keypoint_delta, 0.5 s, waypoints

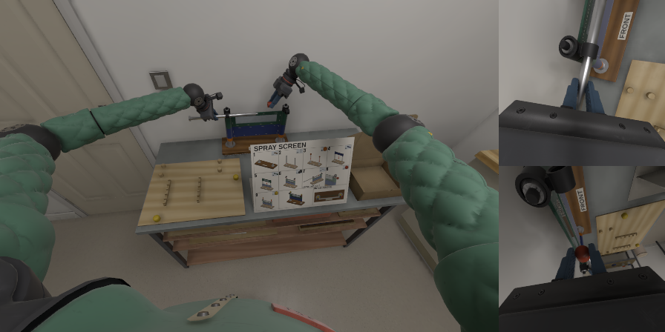R 111 494 852, -51 86 -5, 11 0 -99, 26. L -173 546 819, 26 82 51, 10 50 -86, 15. Base. Head 8 48. Camera 1599, 0 75 66, 100 0 0

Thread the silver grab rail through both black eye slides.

R615499513502501474497501525 L526500502499492513502507487 B500500500 E499500
